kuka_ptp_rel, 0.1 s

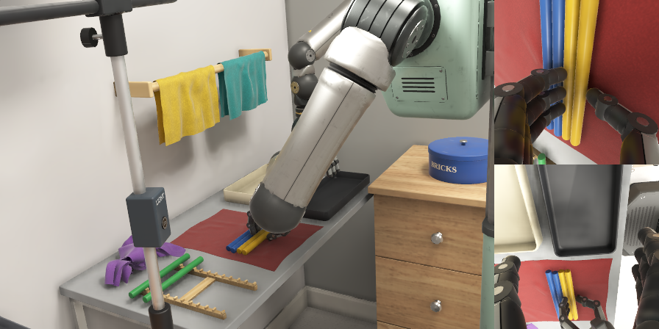R joints 98 39 -123 112 -61 -4 -20, 463 -205 896, 1 0 -100, -100 0 -1, 126, tips 0 -75 145, 23 74 147, 0 74 147, -23 74 147. L joints 27 22 -68 101 -22 -78 93, 488 13 787, 51 0 -86, -86 -2 -50, 22, tips 0 20 145, 23 -19 147, 0 -19 146, -23 -19 146. Torso joints 803. Base. Camera -245 1092 1393, 55 -78 -31, -83 -55 -9

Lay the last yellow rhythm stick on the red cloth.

L: PTP_REL {A1 -0.52, A2 0.00, A3 0.90, A4 0.77, A5 -0.52, A6 -0.66, A7 -0.25}
L: GRIP(28.5)
